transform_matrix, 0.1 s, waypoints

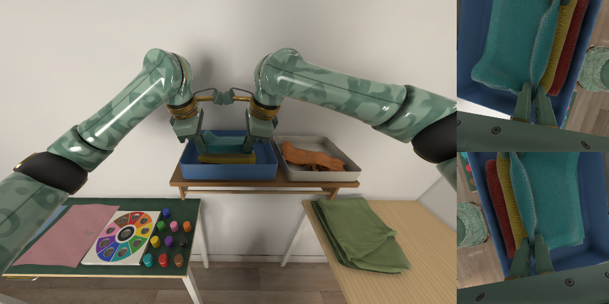R 506 -54 1247, 26 20 -95, 96 -1 26, 8. L 510 78 1245, 24 -19 -95, -97 0 -25, 7. Base. Head 0 34. Camera 126 0 1487, 82 0 -57, 0 -100 0
right matrix: -0.042 0.964 0.261 0.506 0.981 -0.011 0.196 -0.054 0.192 0.264 -0.945 1.247; gripper: 0.008
left matrix: -0.052 -0.968 0.244 0.510 -0.981 0.004 -0.195 0.078 0.188 -0.250 -0.950 1.245; gripper: 0.007
base: 0.000 0.000 0.000
head: 0.001 0.601

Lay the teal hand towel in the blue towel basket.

right matrix: -0.043 0.963 0.266 0.506 0.981 -0.010 0.196 -0.054 0.191 0.269 -0.944 1.247; gripper: 0.022
left matrix: -0.051 -0.969 0.241 0.510 -0.981 0.004 -0.195 0.078 0.188 -0.247 -0.951 1.245; gripper: 0.022
base: 0.000 0.000 0.001
head: -0.006 0.610
